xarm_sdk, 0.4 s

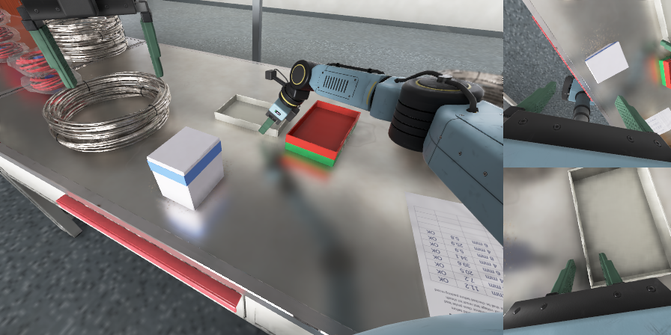R 674 -260 34, 36 36 -86, 71 -71 0, 44. L 483 62 318, 0 0 -100, 0 -100 0, 110. Camera 99 -25 457, 68 -22 -70, -31 -95 0
right.set_servo_cartesian([674.3, -259.6, 33.6, 179.8, -30.4, 45.1])
right.set_gripper_position(342)
left.set_servo_cartesian([483.1, 62.2, 317.8, 180.0, 0.0, 0.1])
left.set_gripper_position(850)

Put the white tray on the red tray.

right.set_servo_cartesian([674.4, -259.5, 28.9, 179.8, -30.4, 44.9])
left.set_servo_cartesian([483.0, 62.4, 317.8, 180.0, 0.0, 0.1])
